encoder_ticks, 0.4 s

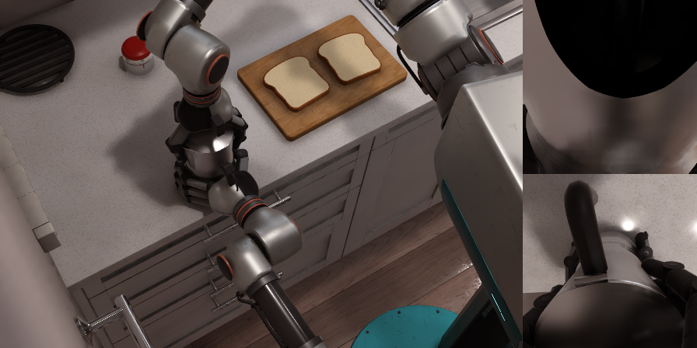R joints -39 121 28 112 -73 69 20, 451 -365 117, 0 0 -100, -96 -27 0, 81, tips 0 -50 144, 23 39 146, 0 48 146, -23 44 146. L joints 44 -12 -72 72 -148 17 -84, 459 -389 36, 33 -93 -18, -94 -33 1, 77, tips 0 50 144, 23 -34 146, 0 -44 146, -23 -49 147. Torso joints 716. Base. Camera 569 312 1162, -16 -49 -86, -96 28 2
1604,3419,2369,3320,1219,2828,2279,81,0,-50,144,23,39,146,0,48,146,-23,44,146,2545,1915,1232,2864,368,2240,1091,77,0,50,144,23,-34,146,0,-44,146,-23,-49,147,716,0,0,2048

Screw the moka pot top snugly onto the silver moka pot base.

1604,3418,2369,3321,1218,2826,2278,101,0,-60,144,23,56,147,0,57,146,-23,56,147,2541,1915,1234,2864,362,2238,1090,108,0,62,145,23,-61,146,0,-62,146,-23,-63,147,716,0,0,2048
